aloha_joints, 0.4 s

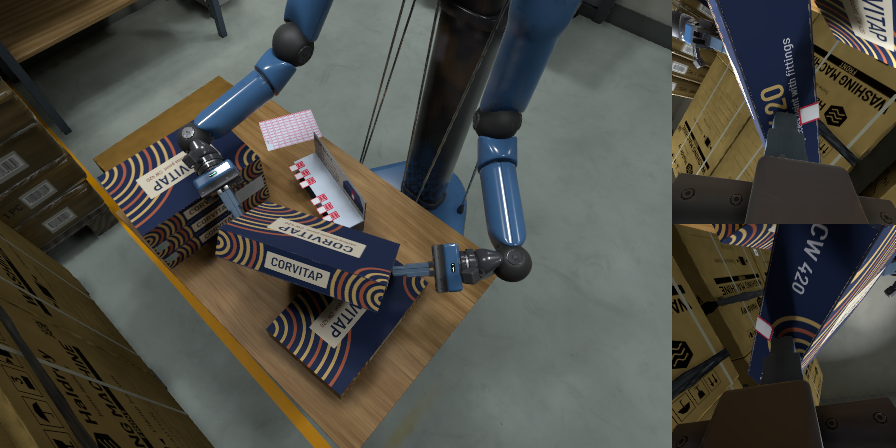R joints 6 26 51 80 -81 91, 617 -54 895, 21 96 -20, -94 25 21, 0. L joints 43 -4 88 81 -87 109, 470 279 886, 70 -70 -16, 60 69 -42, 0. Torso joints 695. Base. Camera 807 444 1694, -35 -36 -86, -70 71 -1
[0.753, -0.075, 1.535, 1.416, -1.526, 1.903, 0.00, 0.106, 0.448, 0.896, 1.400, -1.417, 1.585, 0.00, 0.695, 0.000, 0.000, 0.000]

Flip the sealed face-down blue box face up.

[0.784, -0.141, 1.607, 1.265, -1.450, 2.169, 0.00, 0.015, 0.430, 0.947, 1.205, -1.290, 1.867, 0.00, 0.695, 0.000, 0.000, 0.000]
